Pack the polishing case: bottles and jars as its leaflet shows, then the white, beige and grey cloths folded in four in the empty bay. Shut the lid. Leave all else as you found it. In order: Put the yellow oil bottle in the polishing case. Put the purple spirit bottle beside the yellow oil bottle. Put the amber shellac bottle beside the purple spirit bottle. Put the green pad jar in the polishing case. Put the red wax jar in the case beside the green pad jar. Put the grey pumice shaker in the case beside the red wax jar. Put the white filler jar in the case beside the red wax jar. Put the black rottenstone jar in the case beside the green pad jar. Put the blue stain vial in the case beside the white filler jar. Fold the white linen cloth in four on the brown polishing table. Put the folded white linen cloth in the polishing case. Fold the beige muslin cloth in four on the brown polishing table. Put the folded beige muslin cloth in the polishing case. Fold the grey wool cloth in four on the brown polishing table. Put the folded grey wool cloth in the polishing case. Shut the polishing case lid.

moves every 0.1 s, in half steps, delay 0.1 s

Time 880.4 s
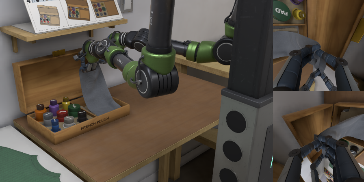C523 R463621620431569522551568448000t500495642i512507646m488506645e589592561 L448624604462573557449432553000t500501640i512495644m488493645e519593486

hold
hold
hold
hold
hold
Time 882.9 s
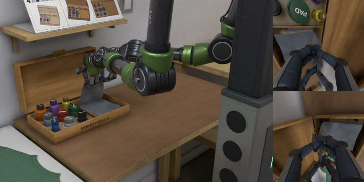C523 R468642616454585527559552438000t500495642i512507646m488506645e584591561 L452642601473585545440449562000t500501640i512495644m488493645e517593489

hold
hold
hold
hold
hold
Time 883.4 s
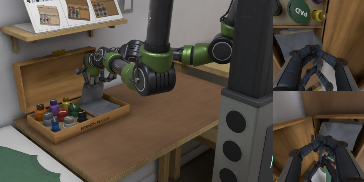C523 R468642616455585527559552438000t500495642i512507646m488506645e584591561 L452642601474585545440449562000t500501640i512495644m488493645e517593489

R508506491499500499500 L508506491499500499500
R515514484497500497500 L515514484497500497500
R522522477496500496500 L522522477496500496500
R526526475494500494500 L528526474496500496500
R528528474494500494500 L529528472494500494500
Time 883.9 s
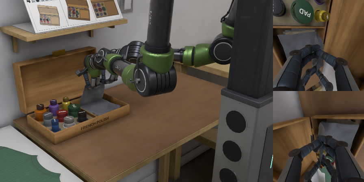C523 R470644614456586526560550438000t500495642i512507646m488506645e586591561 L453644599475586544440450562000t500501640i512495644m488493645e518593488

R526530473494500494500 L528530474494500494500
R526532473493500493500 L525532474493500493500
R525532474491500492500 L525534474491500492500
R525532477491500492500 L523534475491500492500
R525534477491500492500 L523534475491500492500
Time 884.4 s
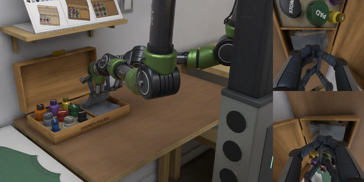C523 R475650609460589522562544435000t500495642i512507646m488506645e589592559 L459650594479589540437456564000t500501640i512495644m488493645e520593484

R524536478490500490500 L523534475490500490500
R522536477490500490500 L522534477490500490500
R522536477490500490500 L524536478488500489500
R521536478488500489500 L521536478488500489500
R519534480490500490500 L521532481490500490500
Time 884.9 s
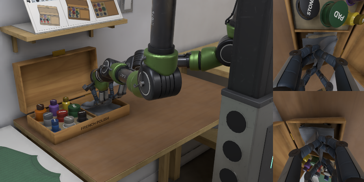C523 R480658604466593516565535433000t500495642i512507646m488506645e590592559 L464658589485593534435465567000t500501640i512495644m488493645e521593483

R515528484491500492500 L515526484491500492500
R511518488494500494500 L511518488
hold
hold
hold
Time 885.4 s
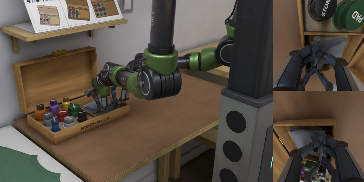C523 R482664601471595510566528431000t500495642i512507646m488506645e590592559 L466664586490595528433472569000t500501640i512495644m488494645e521593483

hold
R503496500499500499500t500506498i500493497m500494498 L503496500499500499500t500485491i500515493m500517492
R503494497497500497500t500499500i500498498m500500499 L504494498496500496500t500496498i500506498m500507497
R504492496494500494500t500492502i500505500m500506501 L506490497494500494500t500509504i500495502m500496501
R504490496494500494500t500490503i500506501m500507501 L504490496494500494500t500514505i500491503m500492502
R504490496494500494500t500486503i500510502m500511502 L504490496494500494500t500519505i500486502m500488501
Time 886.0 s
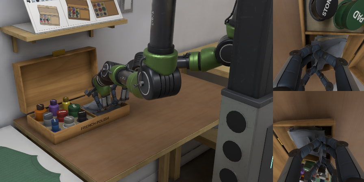C523 R483663601473596509567525430000t500493643i512508645m488508645e590592559 L467663586492596527433475569000t500503641i512494645m488492645e520593483

R504490496494500494500t500492502i500506501m500506501 L504492496494500494500t500510502i500492501m500494501
R504494496494500494500t500492500i500508500m500508500 L504494496494500494500t500508500i500492500m500492500
R504496496494500494500t500497500i500504500m500504500 L503494497494500494500t500503500i500496500m500496500
R503496497494500494500t500496500i500505500m500505500 L503496497494500494500t500504500i500495500m500495500
R506496497494500494500 L504496496494500494500i500497500
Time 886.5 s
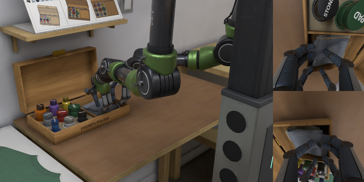C523 R484662600477597504568520429023t500479645i512519647m488519646e589592559 L467662585496597522432481570023t500521645i512481647m488481647e520593484

R513496490 L512496487
R521494481496500496500 L521494481496500496500
R530484468 L532484470
R536472462 L537472464
R537456464 L536456460
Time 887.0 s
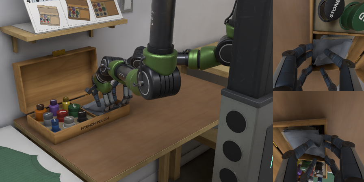C523 R486661597480598501568515429028t500477646i512522647m488522647e591592559 L470661582499598519431485571028t500523646i512478647m488478647e521593483

R536444471499502499500t500498500i500501500m500501500 L530444460t500501500i500499500m500499500
R534444482500512497500 L516440454
R531450494498524496500t500497500i500502500m500502500 L506444448t500502500i500498500m500497500
R528456502500534494500i500502500m500502500 L494450442t500502500i500498500m500498500
R530460506500538494500t500498500i500503500m500503500 L490452438501500501500t500503500i500497500m500497500
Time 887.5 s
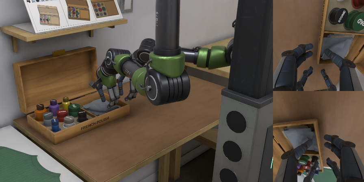C523 R493651592481598502565514425031t500475646i512523647m488523647e599593556 L475650573499598519431485571030t500524646i512477647m488477647e526593472

R530462509500540494500 L489452437504498501500
R531462511501540493500t500498500i500503500m500503500 L489452434t500503500i500497500m500497500
R530464509501538493500 L489454437
R527464509501536493500t500498500i500502500m500502500 L490456441501498501500i500498500
R524470509500532494500 L492462451
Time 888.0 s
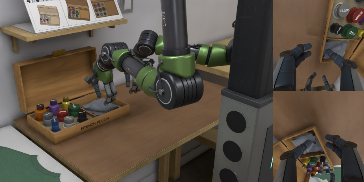C523 R500643594486599506542511410038t500472646i512527647m488527647e599593556 L473640560498598521431484570038t500528646i512473647m488473647e533591464

R520476508500526497500 L493470461501500501500
R513486504500516497500 L497482475
R507492501 L500490486
hold
hold
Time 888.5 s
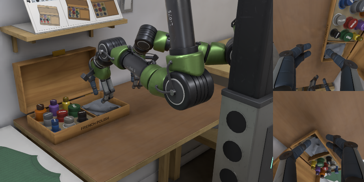C523 R503639596490599508526510404040t500471646i512528647m488528647e597593556 L471635553498598522431483570039t500529646i512472647m488472647e538589460

hold
R487508505t500501500i500499500m500499500 L496496493500494503500t500501500m500499500
R469518512500496500500t500506499i500496499m500496499 L491492486500490506500i500499500
R448530520500494500500t500504500i500496500m500496500 L485488481500484508500
R435536524500492500500t500507498i500495499m500495499 L481486476500482508500t500501500i500498500m500499500
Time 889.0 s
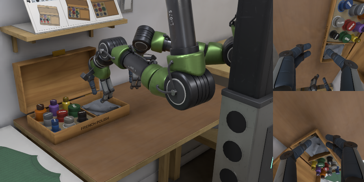C523 R500640597491599508527510404035t500474645i512526646m488526646e595593556 L470634551495597522428481567041t500529646i512472647m488472647e539589460

R430540527499492501500t500515495i500488497m500488497 L478484474500480511500i500499500
R426542529499492501500t500504500i500495500m500495500 L477482472500478511500t500502500i500499500m500498500
R426542529499492501500t500500502i500497501m500497501 L478482471500478511500t500501500
R426542529500492500500t500501501i500499500m500499500 L480484472500478511500t500501500i500499500
R426542529500492500500t500513495i500490497m500490497 L480484472499478513500
